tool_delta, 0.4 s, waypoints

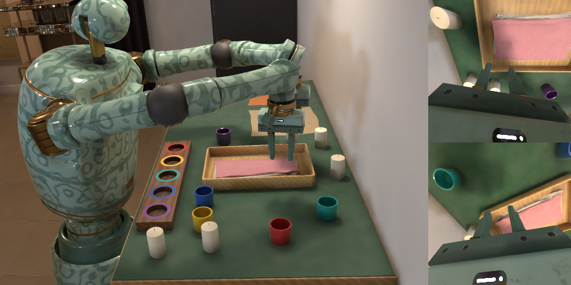R 131 546 1020, -1 100 0, -96 -1 27, 36. L 179 545 1191, 0 100 0, -96 0 29, 36. Base. Camera 1467, -3 44 90, 100 8 0

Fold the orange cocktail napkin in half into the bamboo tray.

R499501499500500500500 L500500500500500500500 B492577510
